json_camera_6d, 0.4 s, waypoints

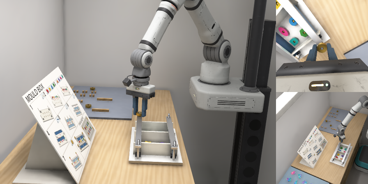R 7 85 1413, -3 96 27, -83 -17 53, 29. Base. Camera 537, 4 -96 -27
{"arm": {"position": [0.007, 0.085, 1.413], "rotation": [-0.552, 0.206, -0.808, -0.833, -0.174, 0.525], "gripper": 0.029}, "base": [0.000, 0.000, 0.000]}

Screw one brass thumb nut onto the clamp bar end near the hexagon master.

{"arm": {"position": [0.007, 0.082, 1.412], "rotation": [0.132, 0.267, -0.955, -0.991, 0.000, -0.137], "gripper": 0.044}, "base": [0.000, 0.000, 0.000]}
